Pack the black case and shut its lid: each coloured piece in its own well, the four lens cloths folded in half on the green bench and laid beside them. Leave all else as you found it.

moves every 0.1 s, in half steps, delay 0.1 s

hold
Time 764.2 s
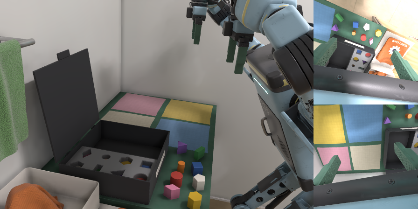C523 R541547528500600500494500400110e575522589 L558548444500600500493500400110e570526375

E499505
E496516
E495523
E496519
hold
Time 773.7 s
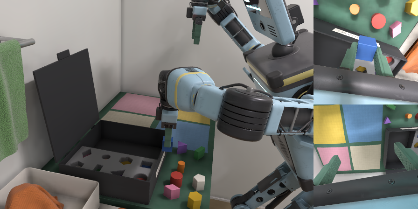C523 R541547528500600500494500400110e575522589 L512618450501600500487500401033e548557383

L443498484500512500500
L455498487500510500500e493500515
L467498492500506502500e495498510
L484498495e498494506
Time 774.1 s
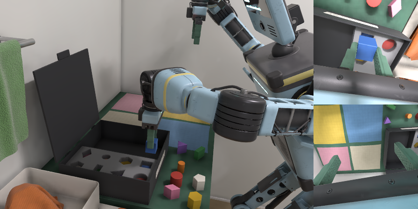C523 R541547528500600500494501400110e575522589 L501617447500600500479500402033e546558385

L496500498e498500502
hold
hold
L500506500500502500500
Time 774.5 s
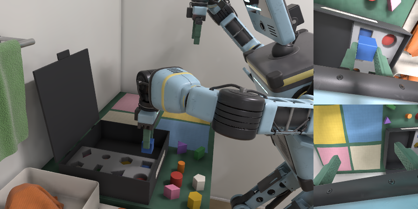C523 R541547528500600500494500400110e575522589 L499617446500600500479500402033e546558386

L500514500
L498522500
L498528502
L498532502
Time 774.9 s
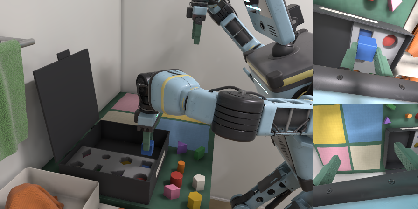C523 R541547528500600500494500400110e575522589 L499621446500600500478500402033e545560386

L500532502
L500530500
L500526500500502502500
L500520500
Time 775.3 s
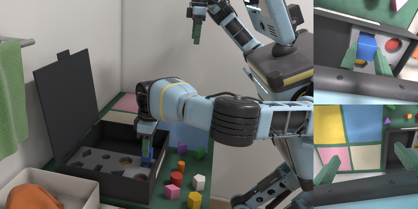C523 R541547528500600500494500400110e575522589 L499627447500600500478500403033e545564386

L500514500500500500500
L500508500
hold
hold
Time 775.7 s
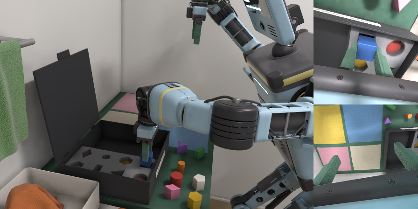C523 R541547528500600500494500400110e575522589 L499630447499600500477500403033e545565386

hold
L500500500
L500502500
L500504500
L500506500e498496504
L500508500
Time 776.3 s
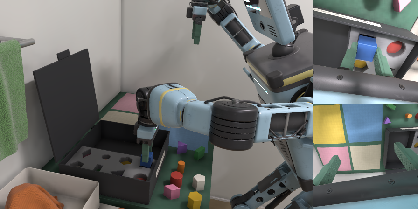C523 R541547528500600500494500400110e575522589 L499631447499600500477500403033e545565386

L500508500
L500510498
L498508498
L500508500
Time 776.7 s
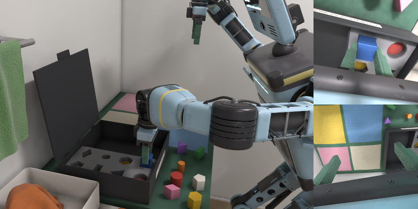C523 R541547528500600500494500400110e575522589 L499633447499600500477500403033e545565386

L500508502
L500508500
L500508500
L502508500
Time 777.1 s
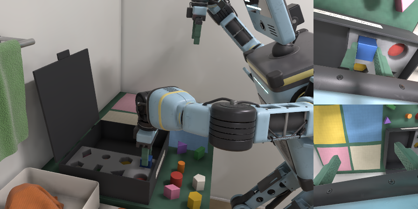C523 R541547528500600500494500400110e575522589 L499634447499600500477500403033e544566386

L502510500
L500508500
L500506500
L500506500
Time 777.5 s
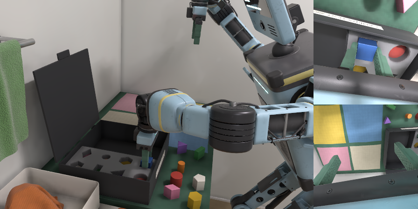C523 R541547528500600500494500400110e575522589 L499636447499600500477500403033e544567386

L500500500
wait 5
L500500500500500500510
hold
hold
hold
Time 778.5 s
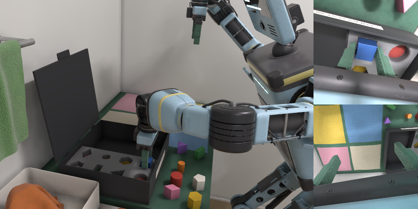C523 R541547528500600500494500400110e575522589 L499636447499600500477500403043e544567386

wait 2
L500488500
L500472500
L500454498
L506448496500498500517
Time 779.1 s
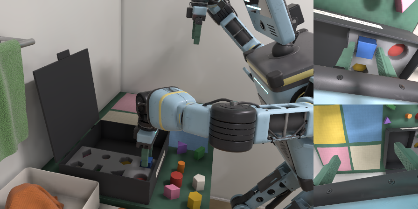C523 R541547528500600500494500400110e575522589 L499632447499600500477500403043e545565386

L523456484500492500500
L540474469500486500500
L549490460500484500500e530488450
L553498458500484500500e531490454
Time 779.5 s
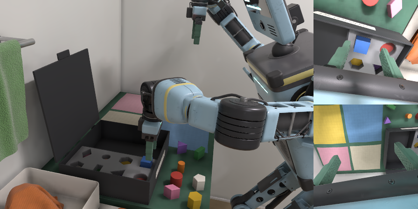C523 R541547528500600500494500400110e575522589 L505624442499600500484500401060e550561378

L555502460500482498500
L555504460500482498500
L555506458500482498500
L555504458500482500500
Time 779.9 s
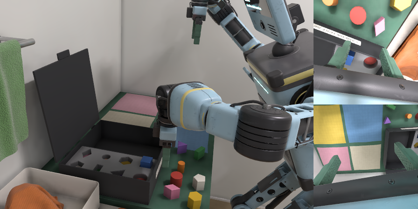C523 R541547528500600500494500400110e575522589 L517625434499600500497500400060e558561367

L555502458500482500500
L555502458500482498500
L553506460500482498500
L551512462498482498500e543504461
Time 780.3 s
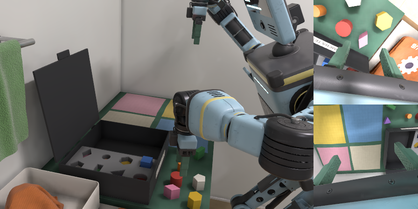C523 R541547528500600500494500400110e575522589 L529625425499600500511500401060e568563357

L546528466498486498500
L536544473500490500500
L521560484
L508564493
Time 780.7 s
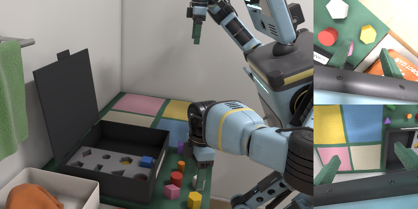C523 R541547528500600500494500400110e575522590 L538632418500600500520500402060e575567352

L502562500
L500554500
L500542500e490508507
L500528500
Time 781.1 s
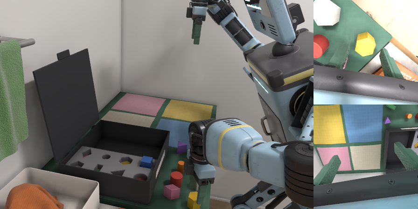C523 R541547528500600500494500400110e575522589 L538645418500600500520500402060e573571353

L500514500
hold
hold
L500500500
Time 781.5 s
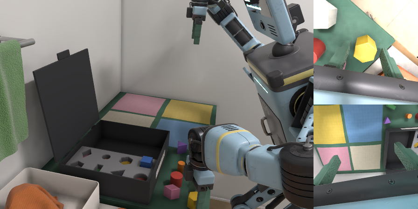C523 R541547528500600500494500400110e575522589 L538648418500600500520500402060e573571353

L500500500500500500468
hold
hold
hold
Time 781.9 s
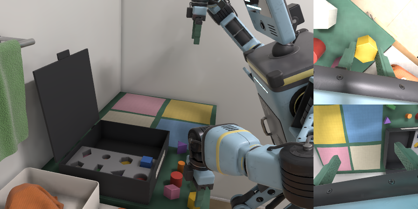C523 R541547528500600500494500400110e575522589 L538648418500600500520500402038e573571353

hold
hold
L500488500
L500474500
L498456500
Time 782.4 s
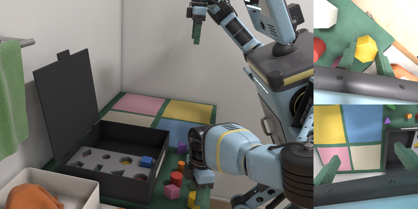C523 R541547528500600500494500400110e575522589 L538645418500600500520500402038e573571353

L498444500
L500438500
L500436502
L492436505
